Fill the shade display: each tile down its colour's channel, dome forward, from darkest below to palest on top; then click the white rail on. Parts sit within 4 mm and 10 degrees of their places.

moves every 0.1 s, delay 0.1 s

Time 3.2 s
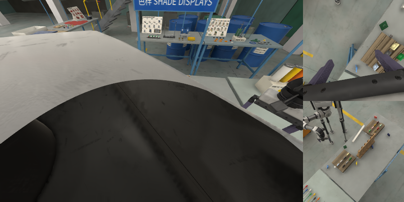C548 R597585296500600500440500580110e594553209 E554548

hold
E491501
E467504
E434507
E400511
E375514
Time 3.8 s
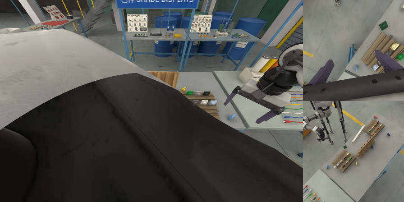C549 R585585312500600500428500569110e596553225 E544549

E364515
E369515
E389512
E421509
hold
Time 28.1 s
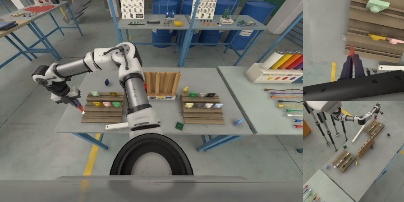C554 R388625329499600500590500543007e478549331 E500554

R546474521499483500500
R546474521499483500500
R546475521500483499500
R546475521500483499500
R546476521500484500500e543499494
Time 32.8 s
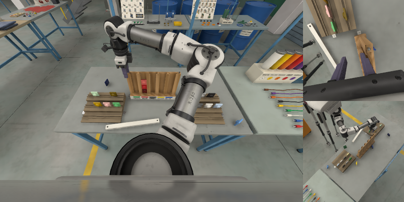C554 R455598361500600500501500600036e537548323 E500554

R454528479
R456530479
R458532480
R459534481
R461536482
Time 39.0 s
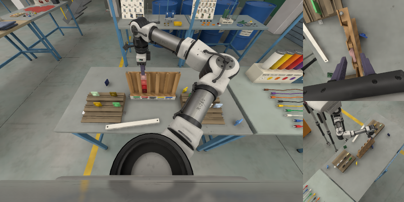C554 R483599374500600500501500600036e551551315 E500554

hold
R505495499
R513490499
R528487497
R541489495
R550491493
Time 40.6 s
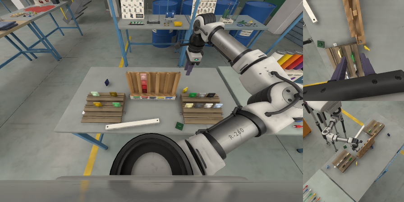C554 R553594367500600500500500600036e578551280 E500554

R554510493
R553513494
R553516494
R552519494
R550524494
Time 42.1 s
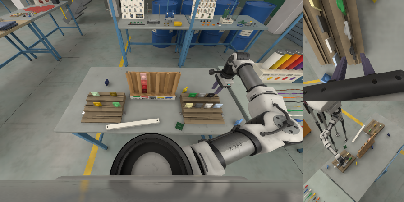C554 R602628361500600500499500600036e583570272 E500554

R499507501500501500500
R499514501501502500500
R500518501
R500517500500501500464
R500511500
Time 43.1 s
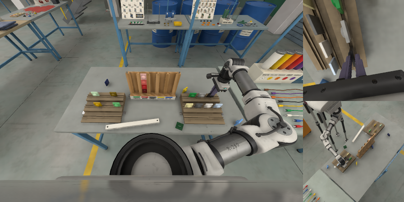C554 R602636362500600500502500600008e583574272 E500554

hold
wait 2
R500492500
R499483500
R497470500
R494460501
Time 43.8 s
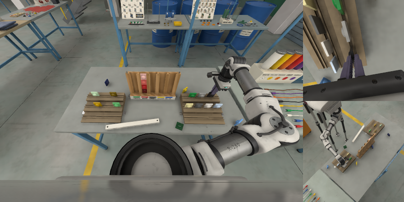C554 R602632361500600500501500600007e583572272 E500554

R488453502
R481451503
R473453503
R467457504
R462462505
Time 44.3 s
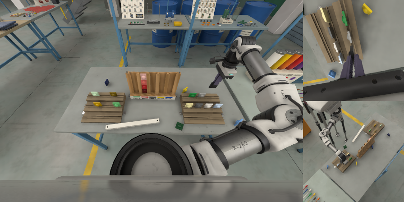C554 R594608363500600501502499600007e582559272 E500554

R458466506
R453471507
R451475507
R450479507
R448483507
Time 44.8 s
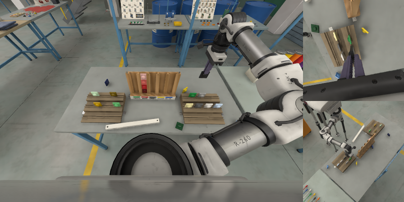C554 R568589366500600500502500600007e578548278 E500554

R447486507
R447488507
R446491507
R445494507500499500500
R445496507
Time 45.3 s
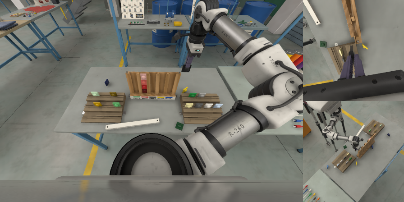C554 R539583369500600500502500600007e572543288 E500554

R446498507
R446501508
R446504508
R449508507
R455511506
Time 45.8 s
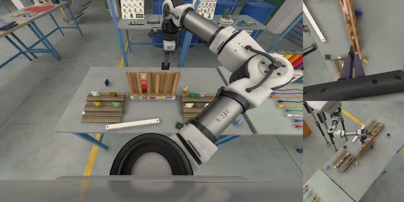C554 R510583373500600500501500600007e561541301 E500554

R469513504
R482513502
R493508501
hold
hold
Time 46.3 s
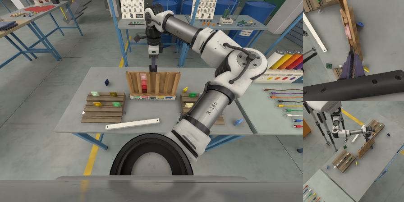C554 R498589374500600500501500600007e557543306 E500554

R500500500
R500501500
R500505500
R500510500
R500513500
R501515500500500500529
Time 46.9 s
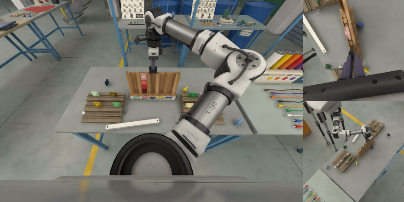C554 R498592374500600500501500600007e558544306 E500554

R501517500
R500518500
R500511500
R500504500
hold
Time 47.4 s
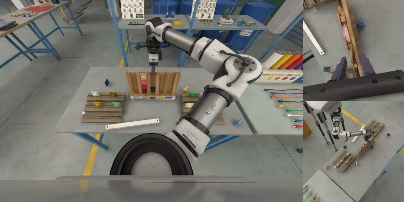C554 R498599374500600500501500600036e559547306 E500554

hold
hold
hold
R501491499
R505483497
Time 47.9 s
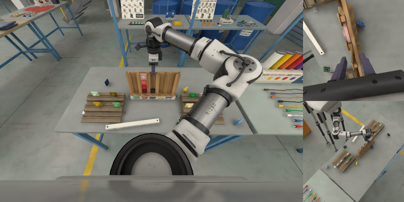C554 R498599374500600500501500600036e559547307 E500554

R519480492
R535483486
R546493481
R550504479
R550513479499500500500
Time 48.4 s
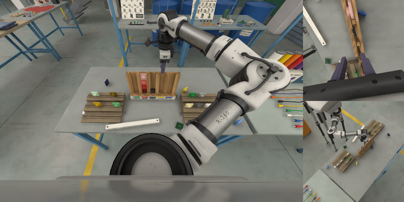C554 R517592367500600501501499600036e569545293 E500554

R550517479
R549521480
R549522480
R548524480
R547526480
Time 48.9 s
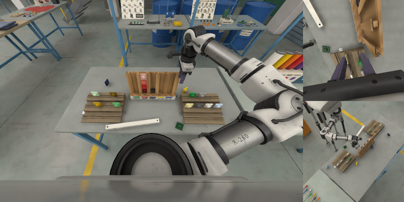C554 R543603356500600500501500600036e581553273 E500554

R546528481
R545529482
R544531482
R542533483
R538534484
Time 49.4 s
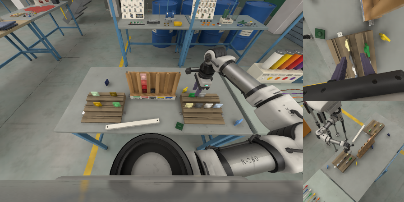C554 R565618347500600500501500600036e586561260 E500554

R532534487
R520530491e502519490
R510522496
R503512499
hold
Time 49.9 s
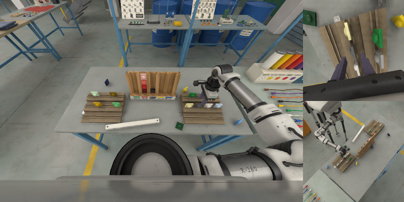C554 R577633343500600500501500600036e587570252 E500554

hold
hold
R501507500
R501514500
R500518500
R500516501501499500464
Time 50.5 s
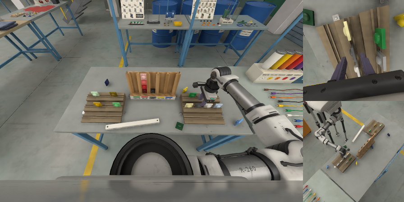C554 R577637343500600500501500600036e587573252 E500554

R500511500
R500505500500500500500
hold
hold
hold
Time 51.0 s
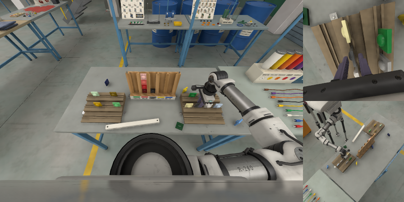C554 R577641343500600500500500600012e587574252 E500554

hold
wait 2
R500492500
R500482500
R497468501
R492459503
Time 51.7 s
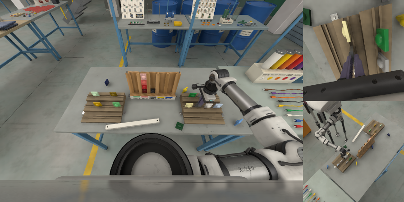C554 R577637343500600500500500600007e587572252 E500554

R481457508
R470460512
R463463516
R459466517
R457469517
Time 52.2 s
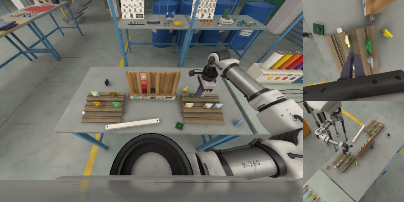C554 R563614348500600500500500600007e585559261 E500554

R457470518
R456471518
R456473518
R455474519
R454475519
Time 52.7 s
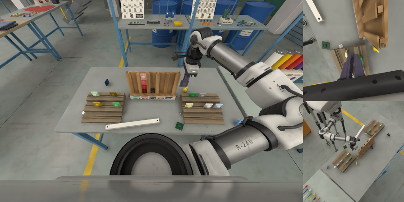C554 R542600357500600500500500600007e580551274 E500554

R454476519500501500500
R453478519
R452481520
R452484520
R453491519
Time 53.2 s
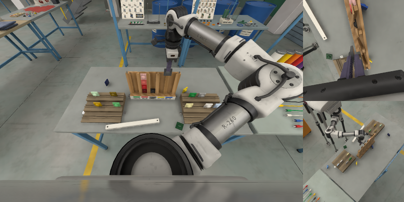C554 R517587367500600500501500600007e568543293 E500554

R458498518
R472507512
R486512506
R495510502
hold
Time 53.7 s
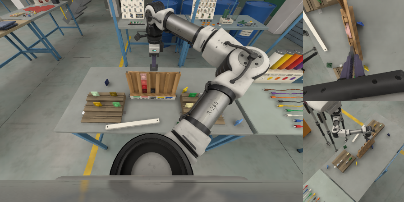C554 R498588374500600500501500600007e557542306 E500554

hold
hold
R500505500
R500510500
R500513500
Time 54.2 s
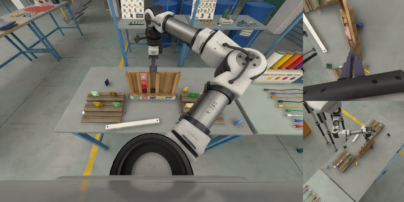C554 R498591374500600500501500600007e558543306 E500554

R500515500500500500529
R500518500
R500518500
R500511500
hold
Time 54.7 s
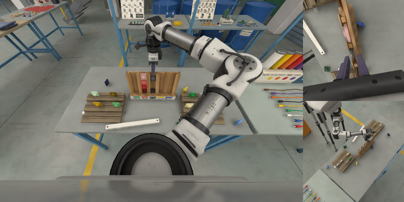C554 R498599374500600500501500600034e559547307 E500554

hold
hold
hold
R505494499
R511489498
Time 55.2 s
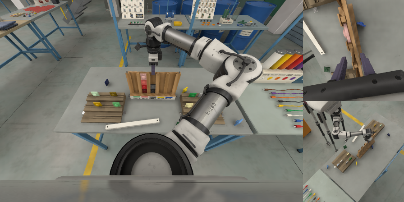C554 R498599374500600500501500600036e559547307 E500554

R525487496
R538488494
R547490493
R551493492
R553497492
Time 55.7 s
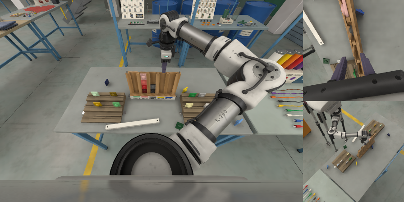C554 R519592371500600500501500600036e568546295 E500554

R553499492
R553502491
R553504491
R553507492
R552509492
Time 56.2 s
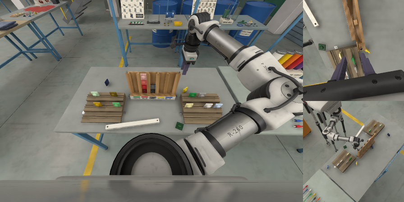C554 R548594367500600500501500600036e576549282 E500554

R551513492
R550517492
R548522493
R545527493
R540533494
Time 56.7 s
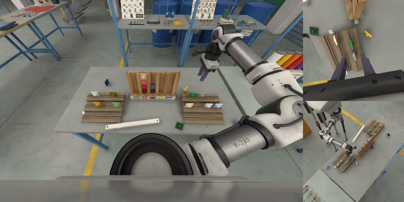C554 R574604363500600500501500600036e582555273 E500554

R534539495
R525542496
R515542497
R507533499
R503522500
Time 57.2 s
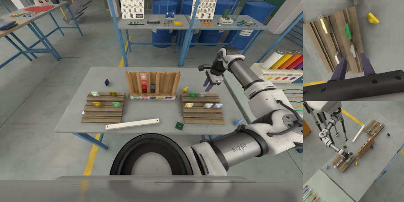C554 R586625361500600500501500600036e584566270 E500554

R501511500
hold
hold
hold
R500507500
R500514500
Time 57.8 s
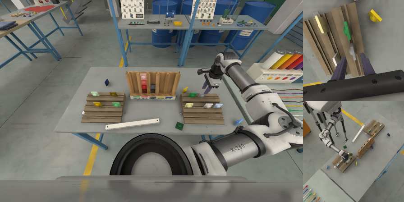C554 R586629361500600500501500600036e584568270 E500554

R500518500
R500517500500500500464
R500511500
R499505500
hold
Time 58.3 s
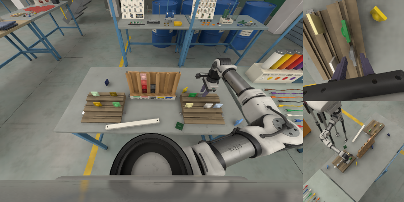C554 R586635361500600500501500600019e584571270 E500554

hold
R501500500
hold
R500500500
hold
R500499500
R500492500
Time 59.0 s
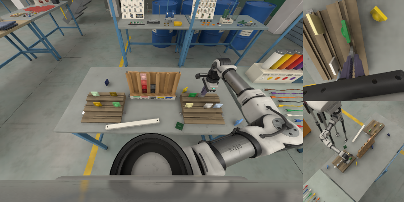C554 R586636361500600500501500600007e584571270 E500554

R499483500
R498471500
R496462500
R490454501
R484451503
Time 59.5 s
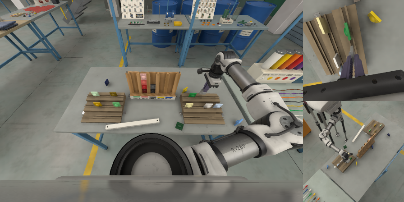C554 R585624361500600500501500600007e584565270 E500554

R477452504
R471455505
R465459505
R461464506
R457469507
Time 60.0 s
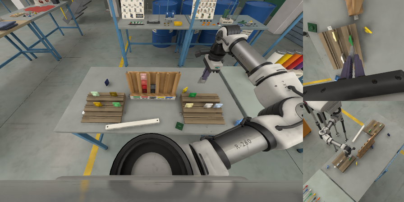C554 R570597364500600500501500600007e580550275 E500554

R454474507
R451478508
R450482508
R448486508
R448489509
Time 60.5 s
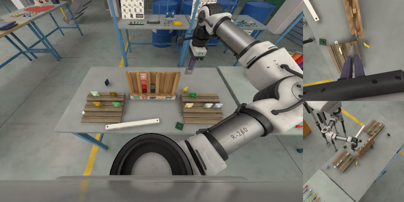C554 R547586367500600500501500600007e575544282 E500554

R447493509
R446496508
R446499508
R448503509
R451507508
